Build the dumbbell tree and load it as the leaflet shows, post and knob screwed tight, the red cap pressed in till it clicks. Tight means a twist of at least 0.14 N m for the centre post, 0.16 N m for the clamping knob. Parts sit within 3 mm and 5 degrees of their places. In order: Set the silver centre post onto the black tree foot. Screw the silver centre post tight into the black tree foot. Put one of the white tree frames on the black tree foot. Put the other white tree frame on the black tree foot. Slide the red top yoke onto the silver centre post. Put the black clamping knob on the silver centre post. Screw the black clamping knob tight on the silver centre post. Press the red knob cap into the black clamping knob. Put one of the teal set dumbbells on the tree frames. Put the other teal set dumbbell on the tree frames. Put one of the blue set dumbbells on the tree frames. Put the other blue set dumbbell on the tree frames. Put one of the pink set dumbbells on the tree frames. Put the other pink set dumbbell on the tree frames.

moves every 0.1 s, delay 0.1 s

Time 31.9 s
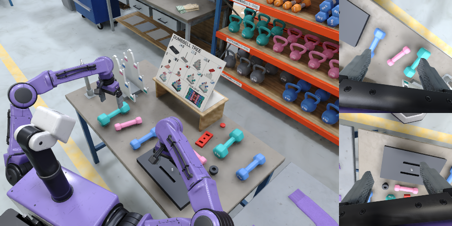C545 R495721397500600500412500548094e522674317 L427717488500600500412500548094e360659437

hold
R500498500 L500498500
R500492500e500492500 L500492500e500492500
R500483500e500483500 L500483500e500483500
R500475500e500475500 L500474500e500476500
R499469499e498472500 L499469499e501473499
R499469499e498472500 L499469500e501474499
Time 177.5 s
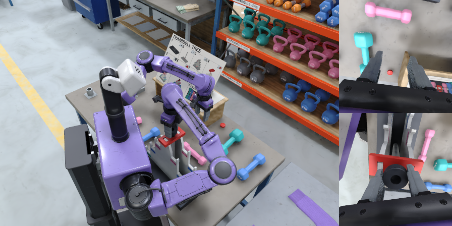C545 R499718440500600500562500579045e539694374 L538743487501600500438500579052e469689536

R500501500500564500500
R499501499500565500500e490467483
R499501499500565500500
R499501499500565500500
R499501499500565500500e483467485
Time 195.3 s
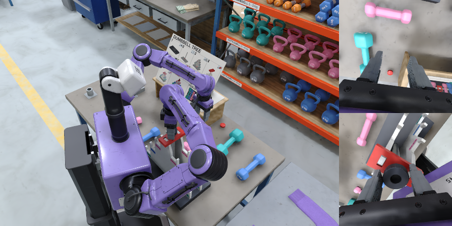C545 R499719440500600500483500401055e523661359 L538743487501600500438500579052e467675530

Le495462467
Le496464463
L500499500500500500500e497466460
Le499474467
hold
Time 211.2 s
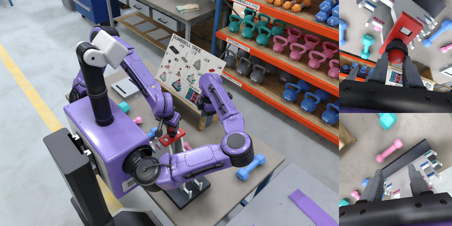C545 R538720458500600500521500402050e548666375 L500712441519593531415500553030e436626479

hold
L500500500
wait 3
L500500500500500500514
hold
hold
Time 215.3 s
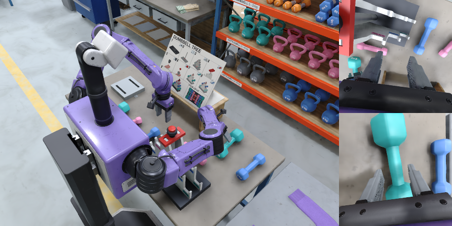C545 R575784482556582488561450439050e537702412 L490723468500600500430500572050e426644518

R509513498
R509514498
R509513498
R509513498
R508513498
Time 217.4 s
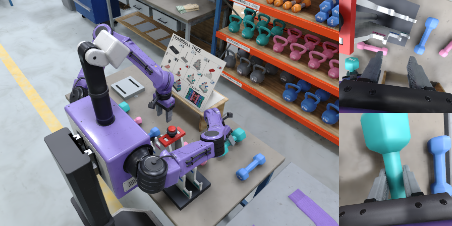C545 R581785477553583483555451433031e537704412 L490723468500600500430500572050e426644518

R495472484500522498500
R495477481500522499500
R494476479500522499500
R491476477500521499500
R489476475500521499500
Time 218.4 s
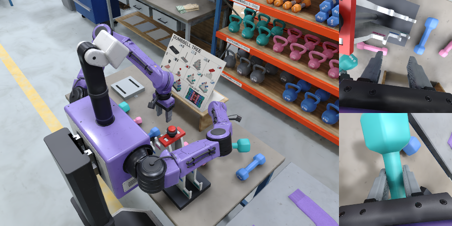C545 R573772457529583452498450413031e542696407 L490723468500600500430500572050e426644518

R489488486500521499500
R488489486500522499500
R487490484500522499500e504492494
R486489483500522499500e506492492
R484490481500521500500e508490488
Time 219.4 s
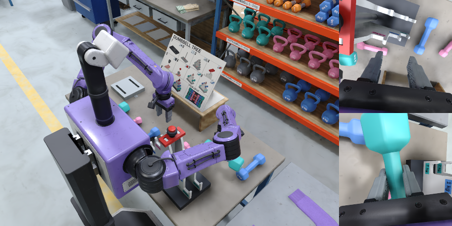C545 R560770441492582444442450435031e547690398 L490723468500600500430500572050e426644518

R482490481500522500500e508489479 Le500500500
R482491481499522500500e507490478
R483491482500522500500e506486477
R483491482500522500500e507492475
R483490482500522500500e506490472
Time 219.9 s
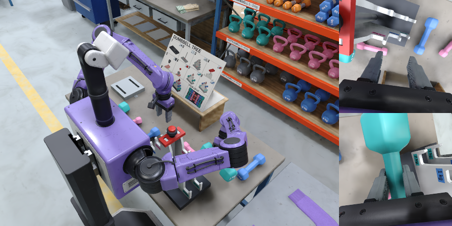C545 R553769432473582450423450459031e550686387 L490723468500600500430500572050e426645517

R483492482500522501500e505493470
R483492482500522501500e504493470
R484491483500522501500e503494469
R483491483500522500500e502495468
R484491483500522500500e500495466
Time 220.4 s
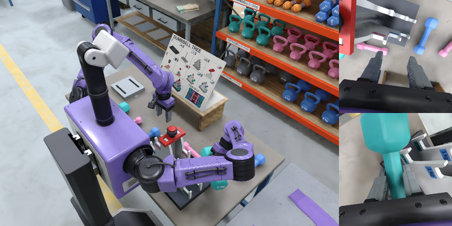C545 R545768423457582463414450488031e552684373 L490723468500600500430500572050e426644518

R484491483500522500500e498494464
R484491482500522501500
R484491482500522501500
R484492483500521501500
R485492483500521501500
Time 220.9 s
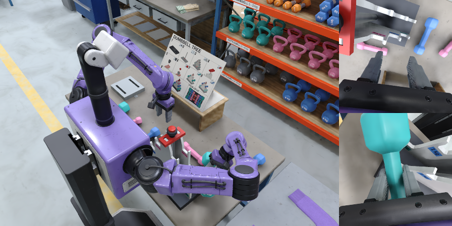C545 R538767415447583480415451519031e551682355 L490723468500600500430500572050e426644518

R485492484499521501500
R487492486499522501500
R488493489500522501500
R487494490500522501500
R483495491500521501500
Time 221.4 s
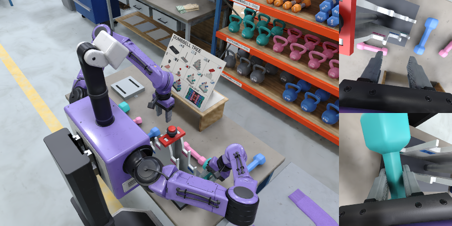C545 R532767409444583500427450547031e545684337 L490723468500600500430500572050e426644518

R479496495500521501500
R476499501500520501500
R477504508500515501500
R480508511500508501500
R488505509
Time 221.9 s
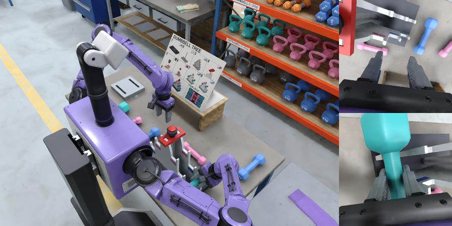C545 R523769409446583517445450567031e538688324 L490723467500600500430500572050e426644518

R495499505500501501500
R500495501
hold
R500495499
R499496500
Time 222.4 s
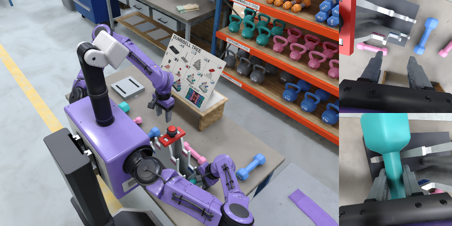C545 R521771410446582518446450568031e539688327 L490723468500600500430500572050e426644517

R498501501
R496507502500500500500e504503506
R496511501e505505509
R497511500
R499509499
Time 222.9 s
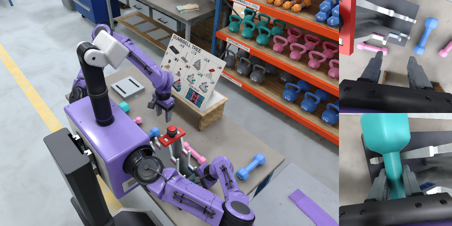C545 R520776411446582518446450568031e541688329 L490723468500600500430500572050e426644518

R500507500
R500505500
R500503500
hold
hold
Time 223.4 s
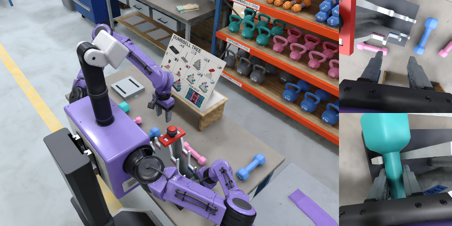C545 R520781411446582518446450568031e542689331 L490723468500600500430500572050e426644518

hold
hold
R500495500
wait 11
R499499500500500500510
hold
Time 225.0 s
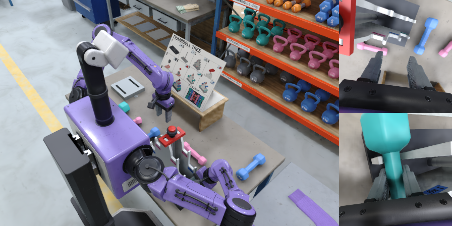C545 R520781411446582518446450568033e542689332 L490723468500600500430500572050e426644518

hold
hold
hold
hold
hold
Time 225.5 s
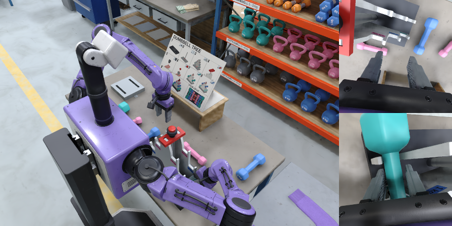C545 R520781411446582518446450568041e542689332 L490723468500600500430500572050e426644518

hold
R505492498 L491505509498501499500
R513483496500500499500 L482511520496501499500
R522473492500500498500 L470518532494501499500e457525530
R528468490499500496500 L463521539493501498500e445534532
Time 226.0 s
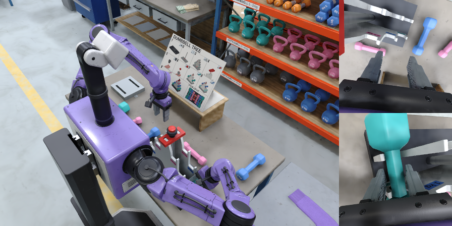C545 R523777410447583518446450568041e541689330 L486725472501600497431503572050e422646521

R534469488497499491500 L459524542492501498500e436542530
R538473490495498485503 L458525543492502498500e431546522
R536479501494497482500 L458526543492502499500e429549513
R533483516494497480500 L458525543493502499500e428553504
R531488533494497480500 L459525543492501499500
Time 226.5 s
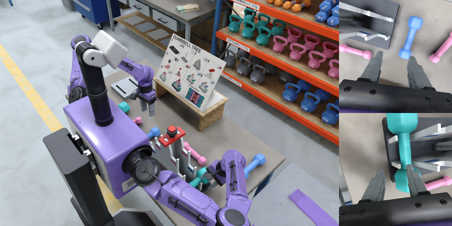C545 R538765407462592512437465569044e536688323 L468736491504599484433514573050e394665533

R531492544494497480500 L458525544492501499500
R534497547495497480500e525475557 L458526544492502499500
R537500545495498481500e520481557 L458526544492502498500
R535501537496498484500 L458526543492502499500
R529501529498498487500 L458525543492501499500
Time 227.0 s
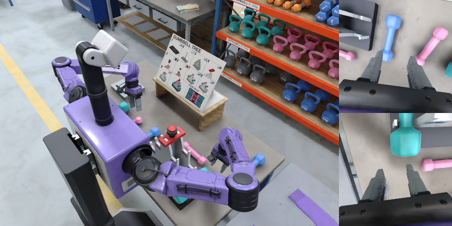C545 R553762425491600502427492568044e547677344 L450748511507595471435527571050e364690527

R518501517499499492500 L458525543492502499500
L458525544492502499500
L458525544492502499500
L458525544492501499500
L458525544492501499500
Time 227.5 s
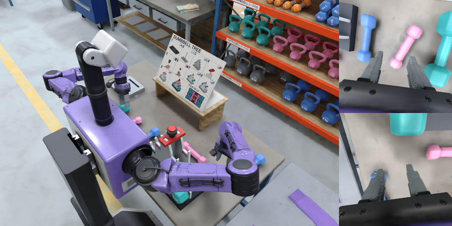C545 R559763431500600500426500568044e550674355 L432759531508590458438538569050e353702516

L458525545493501499500
L458524545493502498500e508497509
L460524543493502498500
L467524533494502499500
R500500500 L476522521496501500500
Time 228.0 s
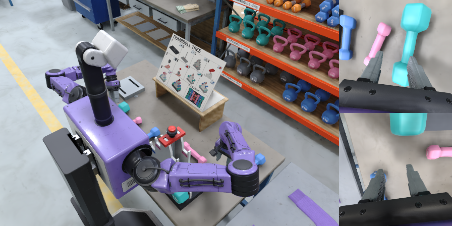C545 R559763431500600500426500568044e550674355 L413771550510583446441549564050e355701518

L487514511
L494506505
L499501502501500500500
hold
hold
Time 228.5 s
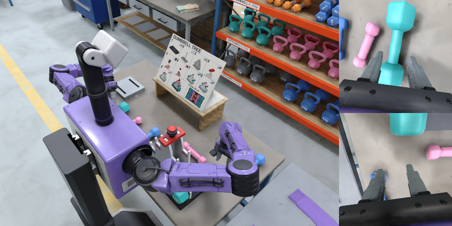C545 R559763431500600500426500568044e550674355 L409775554510582444441550563050e359697522

L501504497
L502509493501499500500
L502513490
L501513490
L501513491
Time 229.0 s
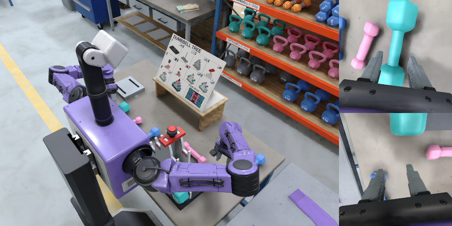C545 R559763431500600500426500568044e550674355 L409779552510583445441550563050e358698521

L502513491
L502513491
L502513491
L502513491
L502513491
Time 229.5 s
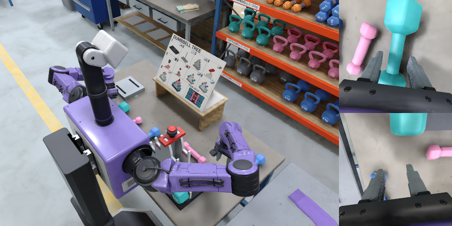C545 R560763431500600500426500568044e550674355 L410785548510583445441550563050e358699521

L502513491
L502514491
L502514491
L501513491
hold
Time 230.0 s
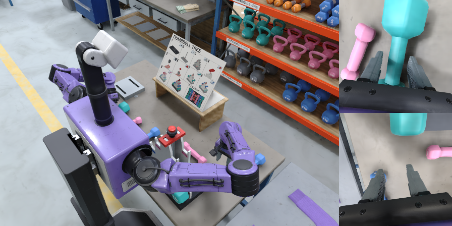C545 R559763431500600500426500568044e550674355 L411791544510583445441550563050e360697523

L500504497
hold
hold
hold
L500500500500500500464
hold
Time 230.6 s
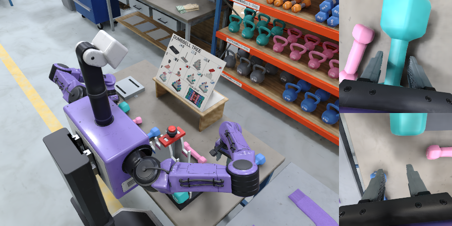C545 R559763431500600500426500568044e550674355 L411793543510583445441550563050e360697523

hold
hold
L502493499
L504480497
L512466489
L523455479500501499500
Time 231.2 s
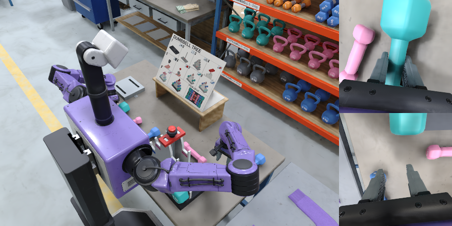C545 R560763432500600500426500568044e550675355 L411792542509583444440549563031e358699521

L534449468e489508487
L541453462500502499500e495503494
L544460459500502499500e500499500
L544469456e507493508
L544474454499502498500e511489513
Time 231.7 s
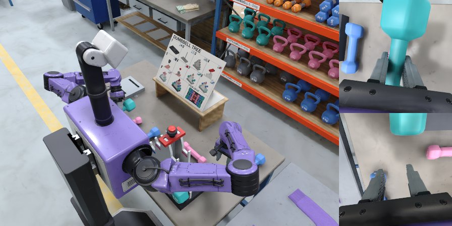C545 R560763431500600500426500568044e550674355 L424775529508583445441549565031e353702516

L544479451499502499500e518485519
L544484449499503499500e526478526
L544488448e536470531
L544491448499502499500e545464531
L544492449499502499500e555462531
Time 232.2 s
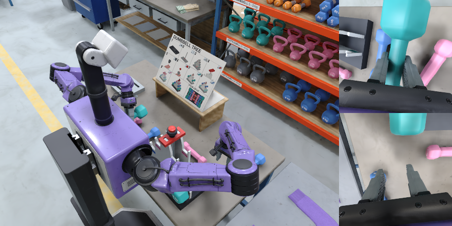C545 R559763431500600500426500568044e550674355 L443769507507583444443549566031e362694525

L544492450e564464527
L544492450500502500500e568469522
L544491450
L545490449499502499500
L540494454
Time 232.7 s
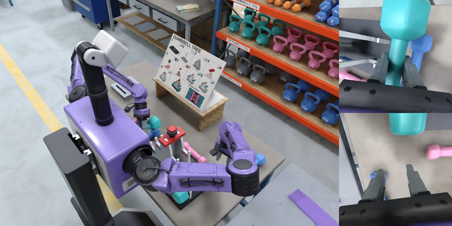C545 R560763431500600500426500568044e550674355 L463769484505583445445549568031e392679536

L533501462
L522504474499501499500e536501498
L512500487e516503499
Le502501500
hold
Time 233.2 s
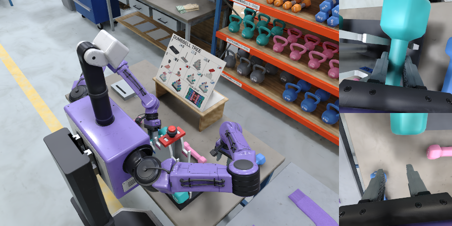C545 R560763431500600500426500568044e550674355 L476772468504583444447549569031e416677536

hold
hold
hold
hold
hold
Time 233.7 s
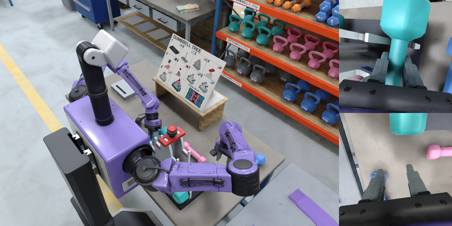C545 R560763431500600500426500568044e550674355 L476771468505583444447550568031e416677536

hold
L499501497499499500500
L500507495
L500512495499499500500
L500511498
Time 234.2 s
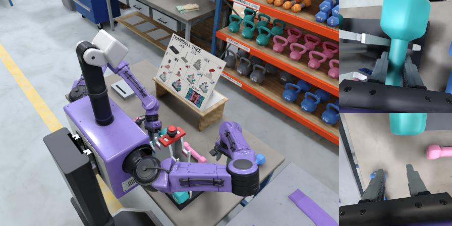C545 R560763431500600500426500568044e550674355 L476774467505582443446550568031e417678536

L499510500
L499507501
L498505501e498506501
L499503500e498504501
Le497502501
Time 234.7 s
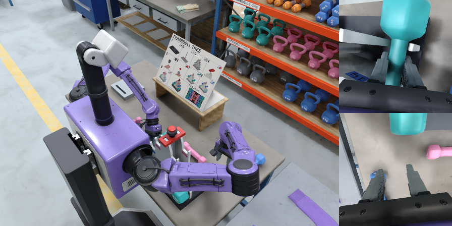C545 R560763431500600500426500568044e550674355 L476781466506582443446550568031e420682536

hold
hold
L500495501
hold
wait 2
L499495501
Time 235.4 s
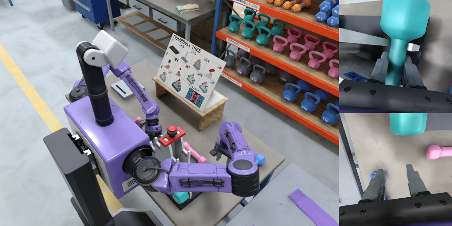C545 R560763431500600500426500568044e550675355 L476781467506582443446550568031e420683536

hold
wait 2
L499495500500500500510
L500500499
hold
hold
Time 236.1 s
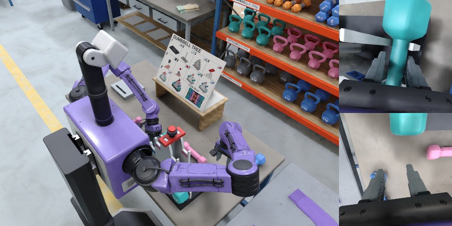C545 R559763431500600500426500568044e550674355 L476780466506582443446550568041e420682536

L499501500
hold
hold
hold
hold
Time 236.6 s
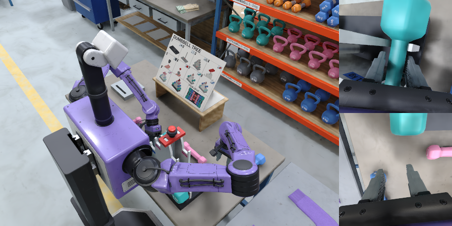C545 R559763431500600500426500568044e550675355 L476781466506582443446550568041e420683536

hold
L500500501
hold
L500500501
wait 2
L500498501
L499492506
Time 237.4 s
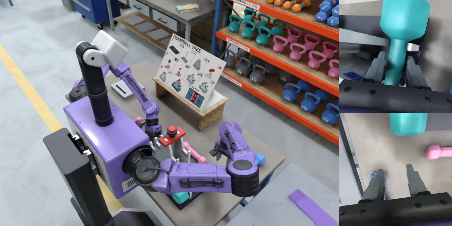C545 R560763431500600500426500568044e550675355 L476781467506582443446550567041e420683536

L498484512
L495474521
L491468528
L485472537e453493502
L481483543500500500503
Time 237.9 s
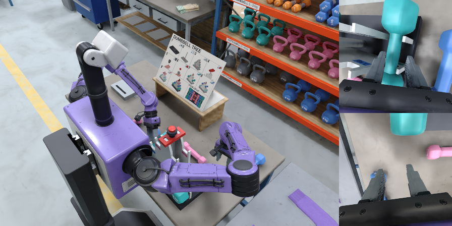C545 R560763431500600500426500568044e550675355 L474771475506582443446550567041e411678537

L480498548
L481510550
L479518548500500501500
L477521543e476515498
L478522530e482513498
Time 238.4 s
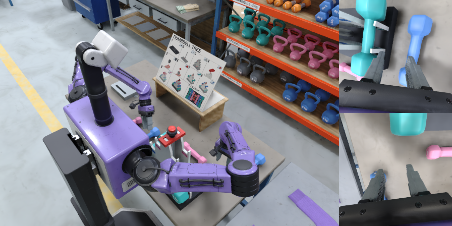C545 R560763431500600500426500568044e550675355 L466772496507582443446551567044e394681537

L483522518
L490515507
hold
hold
hold
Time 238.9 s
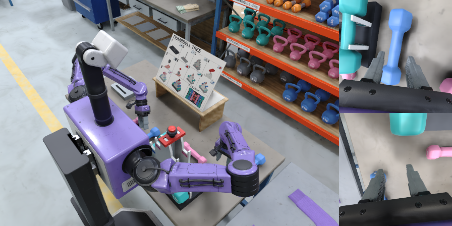C545 R560763431500600500426500568044e550675355 L460779503506582443446551567044e389685536

L500500500
L500501500
L502506497
L504511493501500500500
L504514491
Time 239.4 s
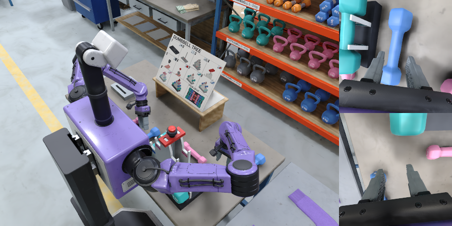C545 R559763431500600500426500568044e550675355 L461780502506582443446550567044e390685537

L503515490
L501515490
L501515490
L500515490
L501514490
